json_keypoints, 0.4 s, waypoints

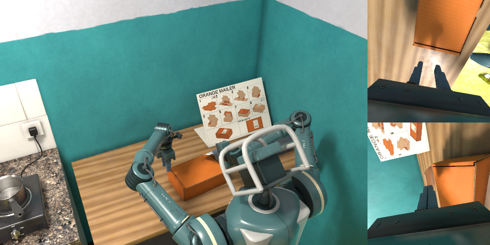R 496 -117 178, 85 -2 -53, -53 1 -85, 0. L 548 114 158, 0 -1 -100, -100 1 0, 30. Base. Camera -547 582 1252, 72 -37 -58, -48 -88 -3
{"right": {"points": [393.7, -115.0, 241.0, 500.9, -117.3, 186.3, 490.2, -117.2, 169.1]}, "left": {"points": [547.5, 115.1, 277.5, 522.6, 113.9, 157.5, 572.8, 113.3, 157.6]}, "base": [0.0, 0.0, 0.000]}

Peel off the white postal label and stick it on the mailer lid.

{"right": {"points": [394.1, -86.2, 237.0, 501.2, -88.5, 182.2, 490.7, -88.4, 165.2]}, "left": {"points": [547.7, 112.9, 277.5, 525.8, 111.7, 157.5, 570.1, 111.2, 157.6]}}
